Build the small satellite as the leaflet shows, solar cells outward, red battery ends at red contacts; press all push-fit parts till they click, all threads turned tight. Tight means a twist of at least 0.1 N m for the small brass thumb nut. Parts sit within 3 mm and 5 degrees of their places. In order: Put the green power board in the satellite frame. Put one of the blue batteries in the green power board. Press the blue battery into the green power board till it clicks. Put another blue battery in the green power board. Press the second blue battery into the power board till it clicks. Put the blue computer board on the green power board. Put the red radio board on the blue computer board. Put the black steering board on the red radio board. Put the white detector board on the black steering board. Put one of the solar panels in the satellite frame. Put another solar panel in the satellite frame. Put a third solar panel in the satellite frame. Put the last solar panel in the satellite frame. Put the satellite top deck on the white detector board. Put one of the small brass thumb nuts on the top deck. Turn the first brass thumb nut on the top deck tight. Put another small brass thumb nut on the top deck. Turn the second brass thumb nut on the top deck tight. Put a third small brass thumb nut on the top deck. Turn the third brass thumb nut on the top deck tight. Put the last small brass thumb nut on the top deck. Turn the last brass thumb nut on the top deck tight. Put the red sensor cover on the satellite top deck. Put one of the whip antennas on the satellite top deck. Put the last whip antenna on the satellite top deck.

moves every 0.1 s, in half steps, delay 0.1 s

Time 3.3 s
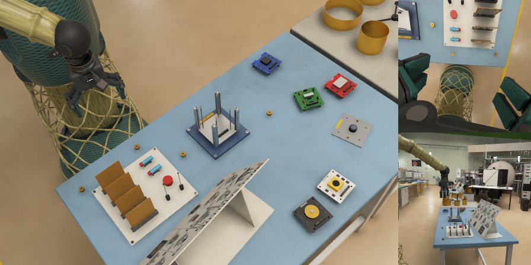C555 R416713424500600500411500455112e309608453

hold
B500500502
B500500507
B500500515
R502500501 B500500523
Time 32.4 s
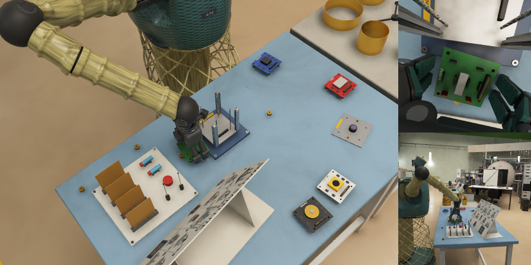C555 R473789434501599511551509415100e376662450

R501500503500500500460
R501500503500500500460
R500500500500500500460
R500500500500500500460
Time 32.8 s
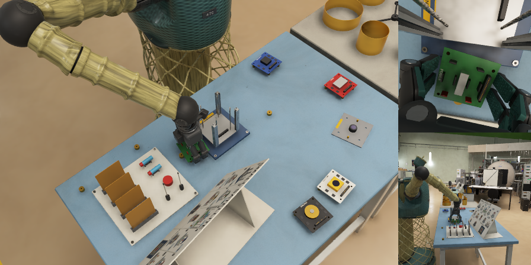C555 R473789434501599511551509415083e376662450

R502500501500500500490
R502500501500500500490
R502500501500500500490
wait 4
R500482500
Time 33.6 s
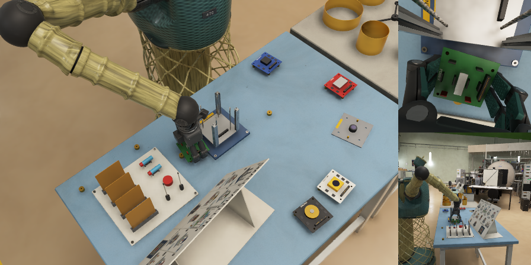C555 R473789434501599511551509415083e376662450

R499464502
R492456509497498501500
R479464517496494502500
R461480529494492501500e449498528
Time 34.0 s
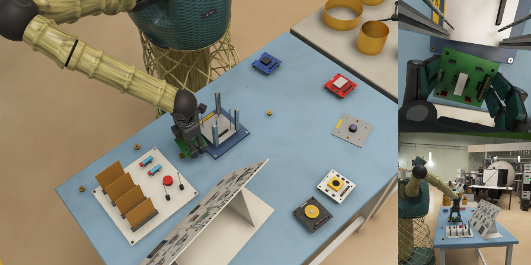C555 R471782435501600509552508415083e374659453

R445496538492488502500e437508532
R435504545489486502500e432510539
R434506547489486502500e433512541
R447512542491488503500e447514532
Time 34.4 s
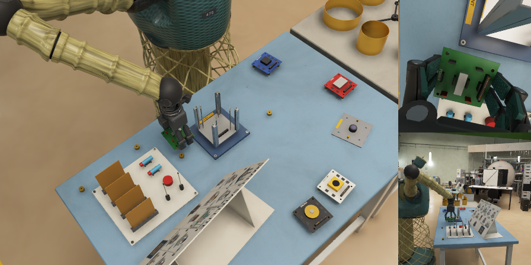C555 R457781445500600502561501421083e356661463

R464520528495490504500
R481530514
R493530503
R500518500
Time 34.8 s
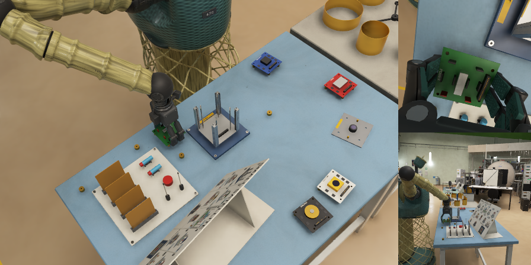C555 R452787448498600500564501423083e353664464

hold
hold
R500500500
R500506500
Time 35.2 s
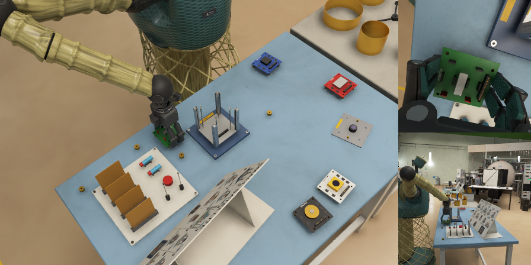C555 R452788448498600499564501423083e353664463

R502510501
R502510501
R502510501
R500510500498500499500
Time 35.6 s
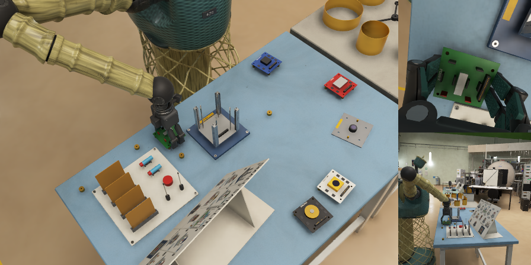C555 R452790448498600500564501423083e355664462

R500498500500500500500
R500498500
hold
hold
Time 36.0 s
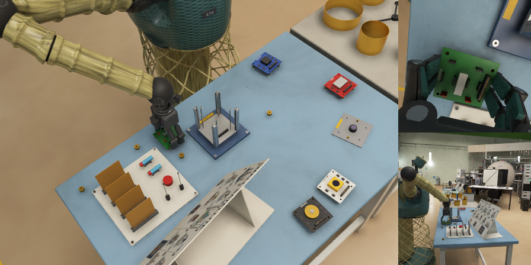C555 R452790448499600500564500423083e354664462

hold
hold
R502500501500500500519
hold
hold
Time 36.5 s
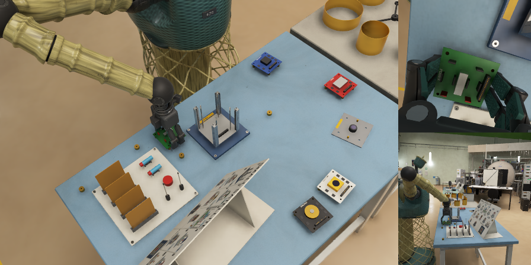C555 R452790448499600500564501423083e355664462

hold
hold
hold
R500476500
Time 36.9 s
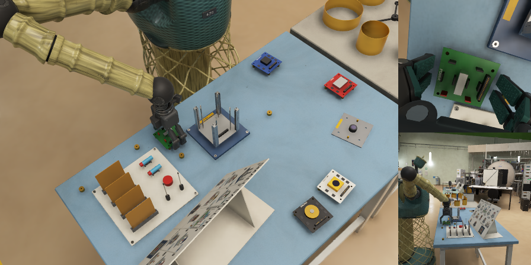C555 R452790448499600500564501423102e355664462

R499450502500502500500
R501432503498510499500e475482534
R501430503500524500500e476482532
R502454501500542500500e490480522
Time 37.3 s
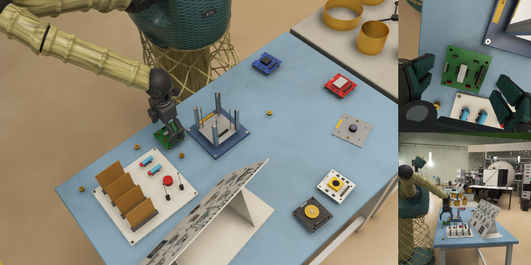C555 R452779449499600499560499420102e351661467

R501484498500558500500e505480511
R500500500500572500500e512482503
R500500500500580500500
R502500501501584498500e515478503
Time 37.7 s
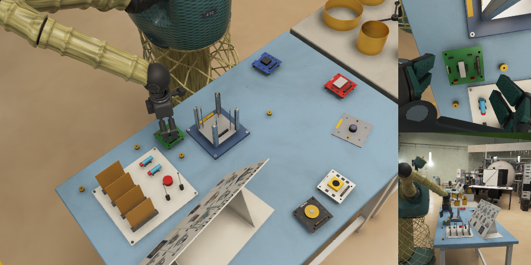C555 R452775448499600499517499402102e351657470

R502500501501584498500e512482503
R500500500498584499500e514480505
R500502500498582499500
R502502501501572498500
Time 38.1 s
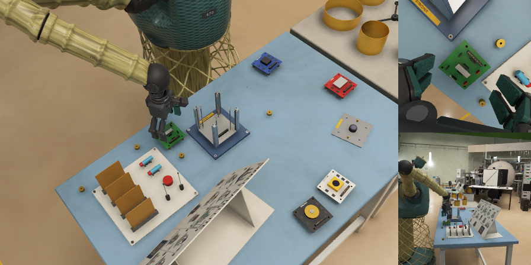C555 R452776448500600499449499414102e355651471

R502502501501558498500e513484502
R500514500500540500500
R498526499500522500500
R500520500500510500500
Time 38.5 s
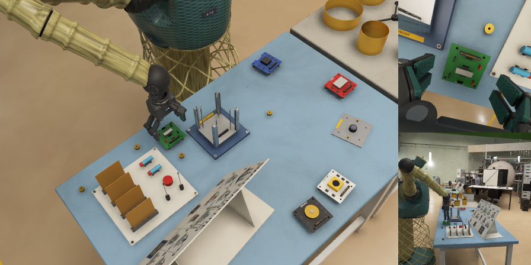C555 R452778448500600500425500434102e358648471

hold
hold
hold
hold
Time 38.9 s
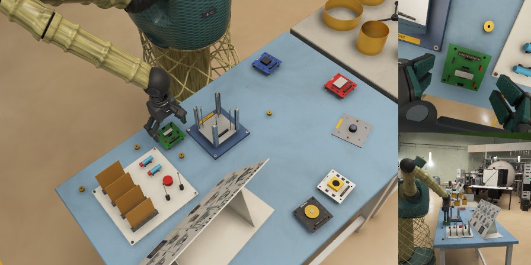C555 R452779448500600500423500436102e359648470

R500514500e501510491
R500526500e507514483
R502534501500498500500e512514479
R502536501e515514479
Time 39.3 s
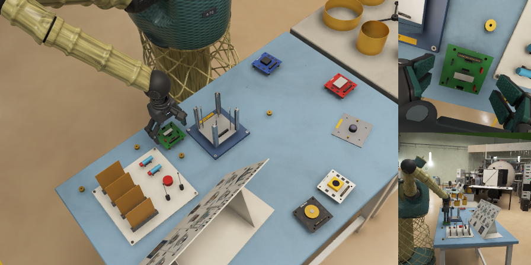C555 R452783448500600500423500436102e360650468

R502532501
R500526500
R499514502
hold
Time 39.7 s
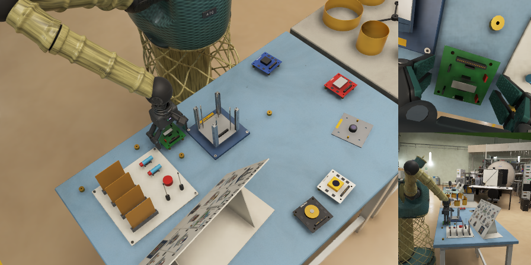C555 R452790448500600500424500435102e363652464

hold
R502500501500500500460
R502500501500500500460
R502500501500500500460
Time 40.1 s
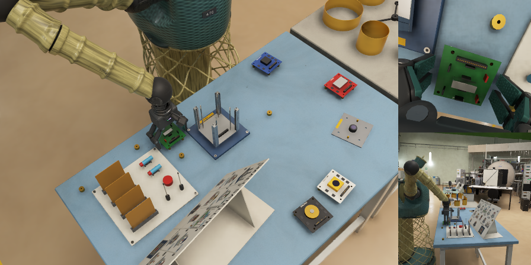C555 R452790449500600500424500435095e363652464

R500498500500500500460
R500500500500500500490
R502500501500500500490
R502500501500500500490
hold
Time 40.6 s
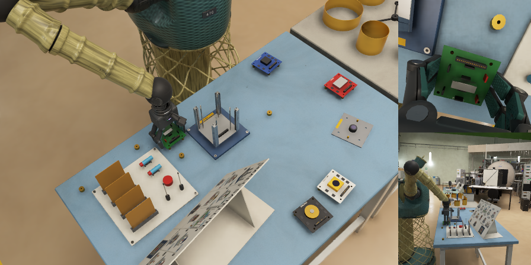C555 R452790449500600500424500435083e363652464

hold
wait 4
R500478500
R500450500e478484529
R502420501e467476545
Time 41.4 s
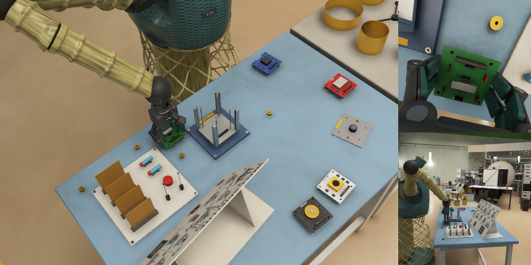C555 R452787448500600500424500435083e362652465

R502398501e462470556
R502380501e459468564
R504374501e464468563
R519376504e488464550
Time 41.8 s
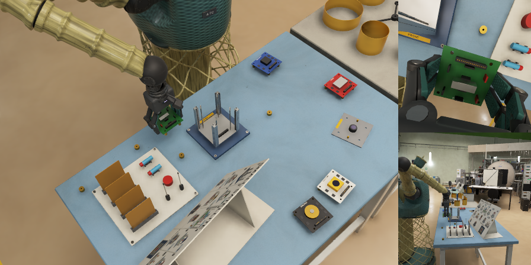C555 R452764448501600500424500435083e353646477

R541384504e516456530
R577416504e563444500
R608452506e604440472
R625488508e627448456
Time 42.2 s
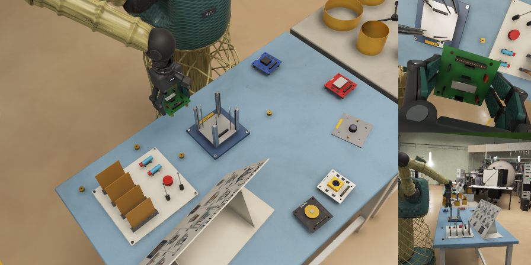C555 R463743449500600500424500435083e357636483

R625510508e632460452
R609520507e617476456
R588520506e593486467
R557524505499502497500e563496475
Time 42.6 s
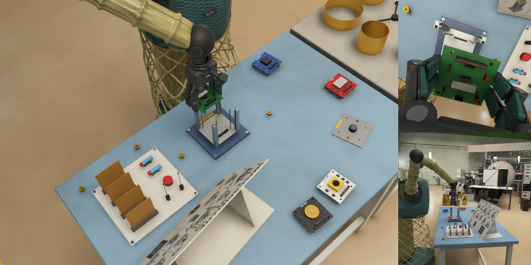C555 R487745451499600500424499435083e384626475

R531530504
R513522502
hold
hold
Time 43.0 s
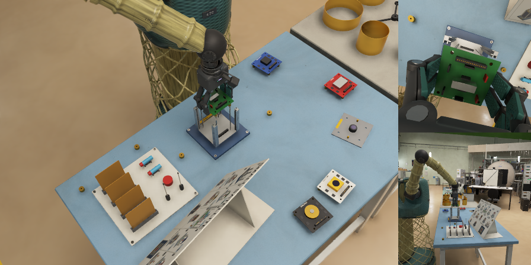C555 R494750451500600500423500436083e395626470

hold
hold
R502502501
R502506501
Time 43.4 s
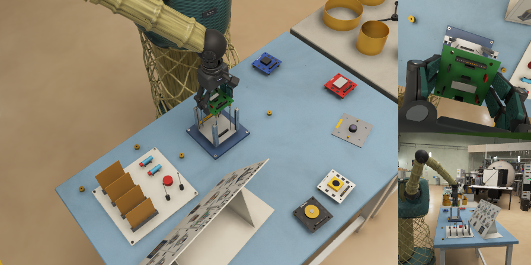C555 R494750451500600500423500436083e395626470

R502508501
R500510500
R500512500
R500512500
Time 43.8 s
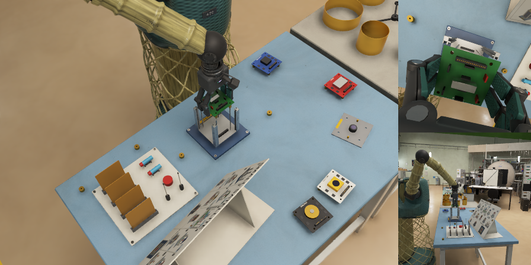C555 R494752451500600500423500436083e396626470

R501510503
R502510501501500498500
hold
R500502500
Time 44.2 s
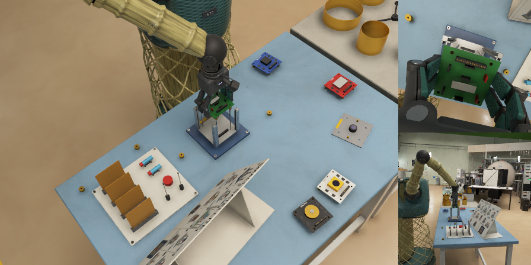C555 R494754451500600501423501436083e397627469

hold
hold
R502522501
R500546500e524512480
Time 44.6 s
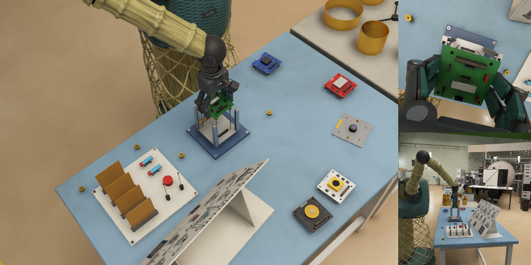C555 R494754451500600500423501436083e397627469

R500560500e530518474
R500564500e535518473
R502568501e541520472
R502568501e542520473
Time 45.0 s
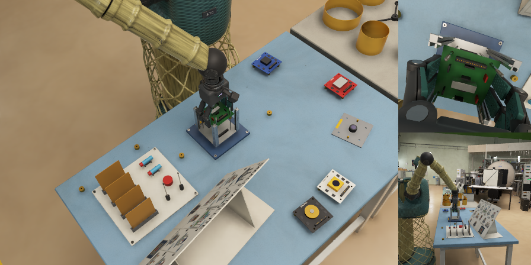C555 R494768451500600501423501436083e403630464

R502564501e541520475
R500558500e539520475
R502544501e530516481
R502528501e520512489
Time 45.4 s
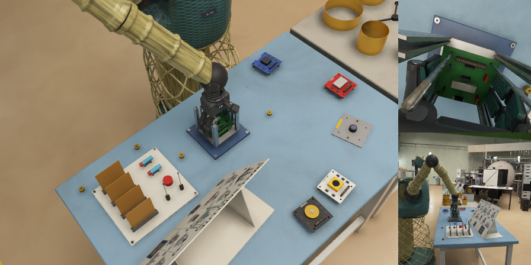C555 R494782451500600501423500436083e412634458

R499520502e513510492
R500520500e513510492
R502522501e511512491
R502520501e510510492
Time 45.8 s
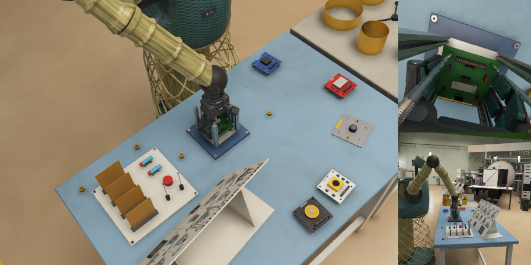C555 R494784451500600500423500436083e415635457

R502508501e502506497
R502498501
R502496501
hold
hold
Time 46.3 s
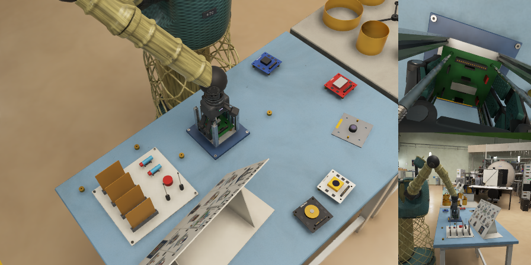C555 R494784451501600500423501436082e415636457

R502498501500500500500
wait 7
R500500500500500500510
hold
hold
hold
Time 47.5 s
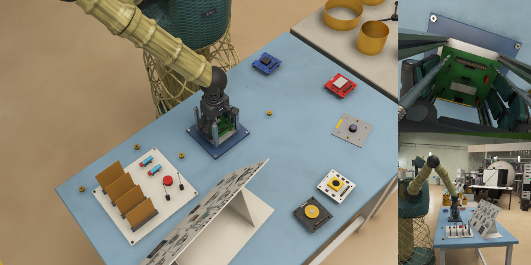C555 R494784451501600500423501436093e415635457

hold
hold
R501476503501500503500
R502448501
R502416501e447474532
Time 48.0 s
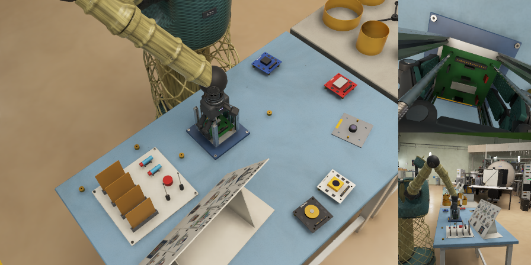C555 R494783451500600500423500436093e414635457

R502394501e431472540
R500378500e428470548
R497374498500500500469e429472551
R483380486e422482546
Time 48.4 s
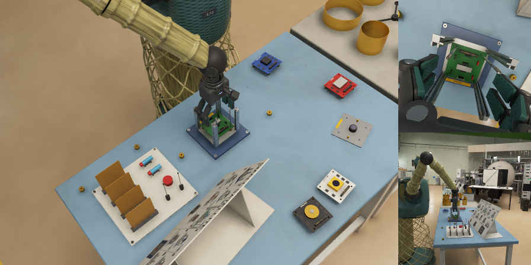C555 R494761451500600500423500436093e401628466

R461400469498500499500e414496541
R433450445497500498500e408518525
R413502429495500497500e407538509
R404536420495500497500e411550500
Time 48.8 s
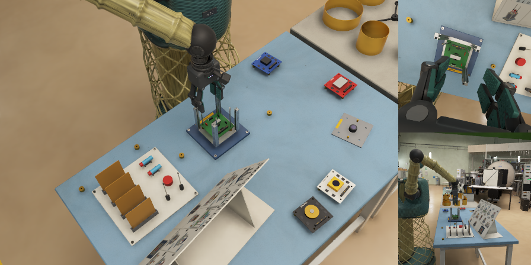C555 R486741445502600498423500436062e382628475

R403548422495500497500e416556499
R405550423494500498500e422558500
R405550423492500497500e426558503
R405554423492500497500e430560503
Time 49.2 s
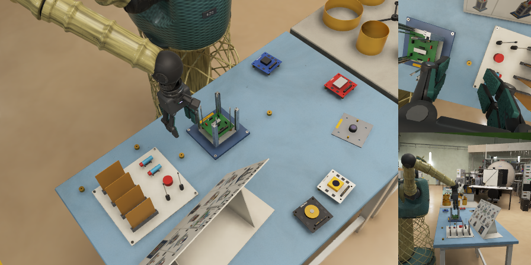C555 R465750428505600495423501436062e363640474

R409558428492500497500e437560503
R427572443e456554494
R449580461496502499500e480544484
R474572478e496530481
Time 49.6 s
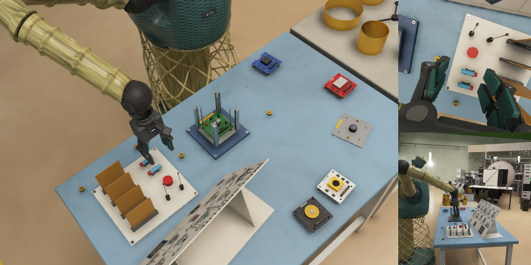C555 R446765412509599491424501436062e349655473

R488552492
R496528499
hold
hold
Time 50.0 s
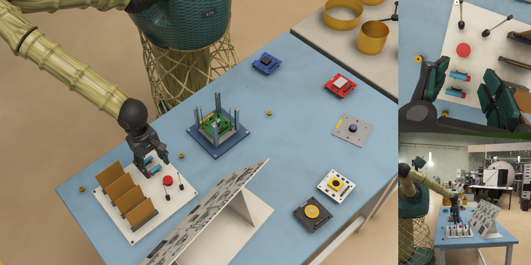C555 R443774410508599490423500436062e349658471

hold
R503514502
R504528505
R504536505500498500500e506512485
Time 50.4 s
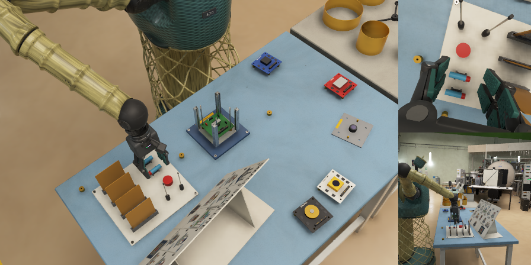C555 R443776410508599490423500436062e351658470

R503538502e507516483
R501536503e507512486
R501528503e505510489
R502512501
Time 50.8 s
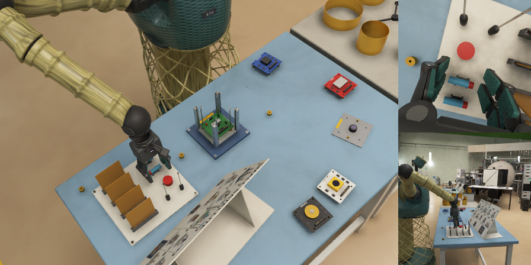C555 R444783411508599490424500435062e352660467

hold
hold
R500500500500500500460
R500500500500500500460
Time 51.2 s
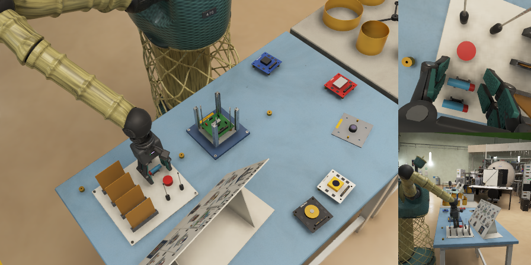C555 R444785411509599490424500435062e352661466

R502500501500500500460
R501500503500500500460
R501500503500500500490
R502500501500500500490
